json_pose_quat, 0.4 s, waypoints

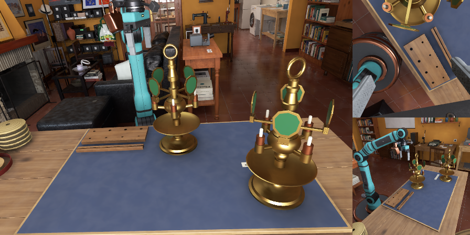R 508 260 1238, 0 0 -100, 100 -7 0, 110. Base. Camera 1294 641 1405, -83 -29 -47, -28 96 -8
{"arm": {"position": [0.508, 0.260, 1.238], "rotation": [0.000, -0.731, -0.683, -0.002], "gripper": 0.110}, "base": [0.000, 0.000, 0.000]}

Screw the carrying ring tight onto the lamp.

{"arm": {"position": [0.506, 0.256, 1.239], "rotation": [-0.001, -0.731, -0.683, -0.001]}}
